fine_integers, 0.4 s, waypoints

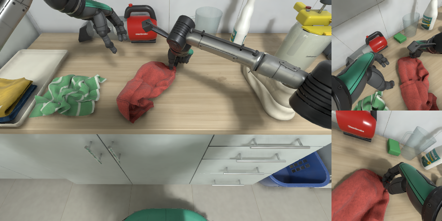R 645 -23 899, 5 20 -98, 93 -36 -3, 0, tips 16 45 122, 24 54 124, 6 55 124, -10 43 56, -22 42 51. L 592 148 1031, -6 -30 -95, -98 18 1, 54, tips 15 -12 124, 24 -82 125, 7 -81 125, -10 -40 66, -22 -39 59. Base. Head 0 46. Camera 131 0 1292, 60 0 -80, 0 -100 0
64487,-2287,89851,-24740,-16875,-2334,0,1627,4480,12176,2413,5422,12414,627,5524,12378,-1001,4308,5589,-2167,4158,5115,59242,14824,103054,18442,-22164,2832,5412,1460,-1243,12414,2394,-8165,12530,662,-8145,12513,-961,-3990,6604,-2156,-3905,5909,0,0,0,11,8013

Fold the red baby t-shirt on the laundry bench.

64019,-2429,92286,-24228,-17927,-2618,52,1714,5786,11584,2171,4678,12113,562,4773,12004,-1008,4273,5601,-2097,4092,5172,59231,14810,103066,18444,-22167,2832,5411,1463,-1226,12414,2393,-8183,12531,660,-8159,12515,-964,-3982,6603,-2140,-3906,5913,1,-1,0,16,8012
